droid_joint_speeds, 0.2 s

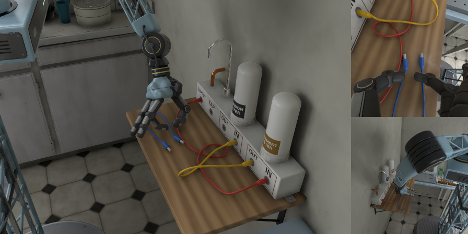R joints -65 83 -39 117 73 18 135, 502 79 920, 7 -49 -87, -94 -33 11, 19, tips 0 -23 158, 30 124 157, 0 20 160, -30 125 157. Torso joints 849. Camera 329 -821 1649, 16 78 -60, 98 -20 0

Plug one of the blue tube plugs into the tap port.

[0.07, 0.06, 0.02, -0.09, 0.03, 0.01, 0.01, 0.87, 0.000, 0.000, 0.000, 0.000, 0.000, 0.000, 0.000, 0.000, 0.000, 0.000, 0.000, 0.000, -0.005]
